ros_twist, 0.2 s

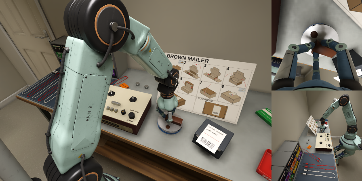R 359 -196 872, 0 -7 -100, -8 -99 7, 24, tips 0 -14 144, 21 9 146, -21 9 146. Base. Camera -108 -242 1454, 69 31 -65, 33 -94 -8

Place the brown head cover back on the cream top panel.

twist: {linear: {x: 0.002, y: 0.005, z: 0.164}, angular: {x: 0.00, y: 0.00, z: 0.00}}
gripper: {position: 0.009}
thumb: {thumb_x: 0.000, thumb_y: -0.006, thumb_z: 0.002}
index: {index_x: -0.007, index_y: 0.007, index_z: -0.002}
middle: {middle_x: 0.000, middle_y: 0.000, middle_z: 0.000}
cmd_vel: {linear: {x: 0.000, y: 0.000}, angular: {z: 0.00}}
